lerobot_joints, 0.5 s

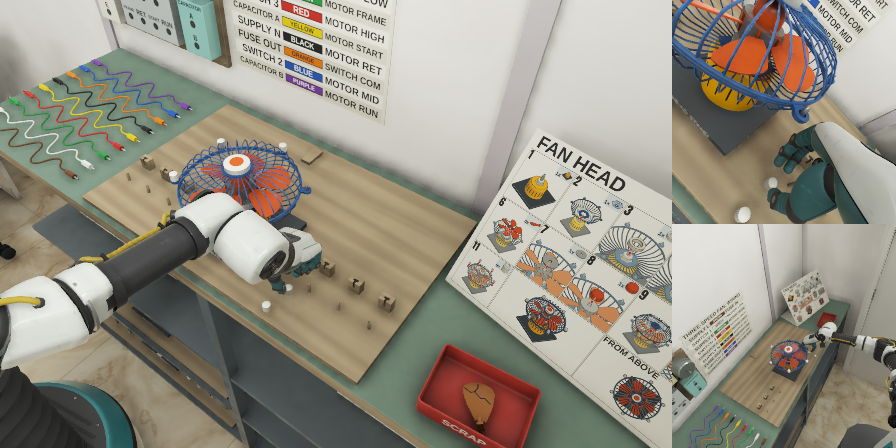R joints -4 62 78 76 -45 -22, 405 -596 49, 0 0 -100, 100 8 0, 25, tips 15 27 124, 24 66 125, 6 67 125, -10 40 66, -21 39 60. Torso joints 450. Base. Camera -34 -890 731, 62 29 -72, 44 -90 1
{"j1.pos": -3.9, "j2.pos": 61.9, "j3.pos": 77.8, "j4.pos": 76.1, "j5.pos": -45.0, "j6.pos": -21.9, "grip.pos": 26, "thumb_x.pos": 14.9, "thumb_y.pos": 26.9, "thumb_z.pos": 124.1, "index_x.pos": 23.6, "index_y.pos": 66.5, "index_z.pos": 125.2, "middle_x.pos": 6.2, "middle_y.pos": 66.6, "middle_z.pos": 125.2, "ring_x.pos": -9.9, "ring_y.pos": 39.8, "ring_z.pos": 65.8, "little_x.pos": -21.5, "little_y.pos": 38.7, "little_z.pos": 59.6, "t1.pos": 449.7, "forward.pos": 0.0, "left.pos": 0.0, "turn_left.pos": 0.0}

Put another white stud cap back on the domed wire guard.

{"j1.pos": -2.1, "j2.pos": 59.0, "j3.pos": 74.9, "j4.pos": 75.0, "j5.pos": -45.3, "j6.pos": -25.0, "grip.pos": 21, "thumb_x.pos": 15.4, "thumb_y.pos": 30.9, "thumb_z.pos": 123.6, "index_x.pos": 23.6, "index_y.pos": 65.0, "index_z.pos": 124.7, "middle_x.pos": 6.2, "middle_y.pos": 64.6, "middle_z.pos": 124.7, "ring_x.pos": -9.9, "ring_y.pos": 40.8, "ring_z.pos": 65.3, "little_x.pos": -21.3, "little_y.pos": 38.6, "little_z.pos": 59.6, "t1.pos": 449.7, "forward.pos": 0.0, "left.pos": 0.0, "turn_left.pos": 0.0}
